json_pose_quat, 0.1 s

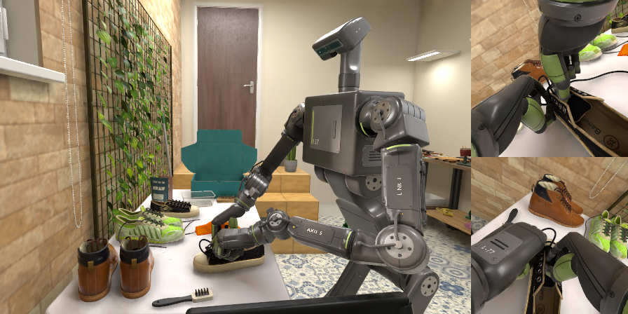R 422 -24 64, 7 26 -96, 97 -25 0, 0, tips 15 36 123, 17 55 123, 7 44 72, -10 41 64, -21 39 58. L 441 5 46, 30 -32 -90, -86 31 -40, 0, tips 17 -38 107, 19 -53 108, 6 -45 63, -10 -43 56, -22 -42 50. Base. Camera 643 811 467, -29 -95 -13, -96 29 2
{"right": {"position": [0.422, -0.024, 0.064], "rotation": [0.083, -0.782, -0.608, -0.108], "gripper": 0.000, "thumb": [0.015, 0.036, 0.123], "index": [0.017, 0.055, 0.123], "middle": [0.007, 0.044, 0.072], "ring": [-0.010, 0.041, 0.064], "little": [-0.021, 0.039, 0.058]}, "left": {"position": [0.441, 0.005, 0.046], "rotation": [0.035, -0.543, 0.809, -0.223], "gripper": 0.000, "thumb": [0.017, -0.038, 0.107], "index": [0.019, -0.053, 0.108], "middle": [0.006, -0.045, 0.063], "ring": [-0.010, -0.043, 0.056], "little": [-0.022, -0.042, 0.050]}, "base": [0.000, 0.000, 0.000]}

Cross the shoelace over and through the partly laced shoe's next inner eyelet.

{"right": {"position": [0.421, -0.023, 0.059], "rotation": [0.083, -0.783, -0.608, -0.107], "thumb": [0.016, 0.037, 0.123], "middle": [0.007, 0.044, 0.069], "ring": [-0.010, 0.041, 0.061], "little": [-0.020, 0.039, 0.056]}, "left": {"position": [0.441, 0.004, 0.046], "thumb": [0.018, -0.045, 0.103], "index": [0.020, -0.047, 0.105], "middle": [0.006, -0.044, 0.063], "ring": [-0.011, -0.042, 0.056], "little": [-0.021, -0.041, 0.051]}}
